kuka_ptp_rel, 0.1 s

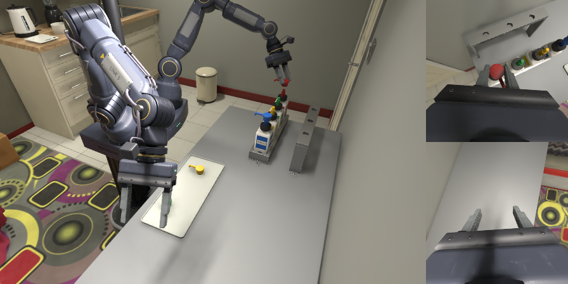R joints -9 22 -37 85 -44 49 69, 496 -537 266, 19 -59 -78, -95 -32 0, 72. L joints 32 22 20 86 1 42 -50, 582 333 239, 53 -29 -80, -48 -88 0, 32. Torso joints 527. Base. Camera 766 -763 722, -35 71 -62, 90 44 0

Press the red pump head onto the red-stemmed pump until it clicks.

L: PTP_REL {A1 0.12, A2 0.13, A3 0.00, A4 -0.06, A5 0.05, A6 -0.05, A7 -0.17}
L: GRIP(0.0)
